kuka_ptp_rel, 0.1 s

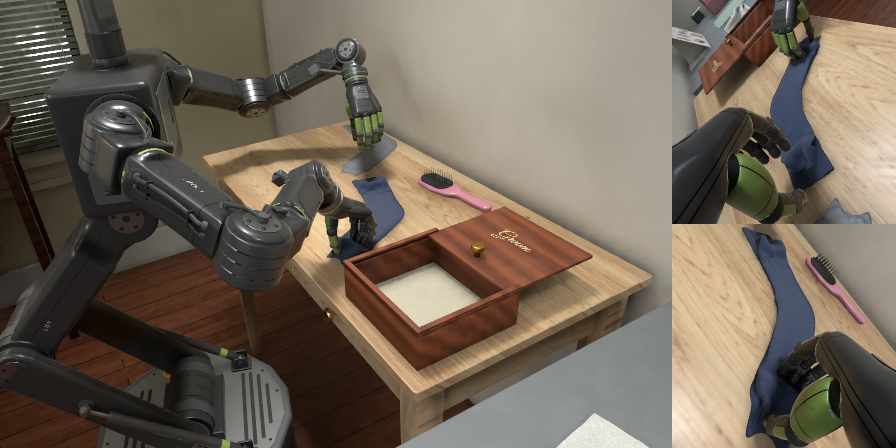R joints 68 52 -89 122 -135 52 -139, 422 -109 17, 2 1 -100, 77 64 2, 40, tips 15 19 124, 21 75 125, 4 75 125, -13 73 122, -27 76 110. L joints 57 35 -33 77 86 -97 -57, 525 210 113, -1 0 -100, -6 100 0, 45, tips 15 -17 124, 21 -77 125, 4 -77 125, -13 -77 122, -28 -79 109. Torso joints 354. Base. Camera 252 -1089 647, 13 85 -51, 98 -18 -6

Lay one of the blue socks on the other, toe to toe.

R: PTP_REL {A1 0.11, A2 -0.06, A3 0.06, A4 0.01, A5 0.12, A6 0.10, A7 -0.01}
R: GRIP(17.3)
R: SET_thumb({thumb_x 0.5, thumb_y 3.4, thumb_z -1.0})
R: SET_index({index_x 0.0, index_y -2.1, index_z -0.6})
R: SET_middle({middle_x 0.0, middle_y -1.2, middle_z -0.6})
R: SET_little({little_x 0.0, little_y -1.2, little_z 0.0})
L: PTP_REL {A1 -0.03, A2 0.03, A3 0.02, A4 0.09, A5 0.01, A6 0.00, A7 0.04}
L: GRIP(45.1)
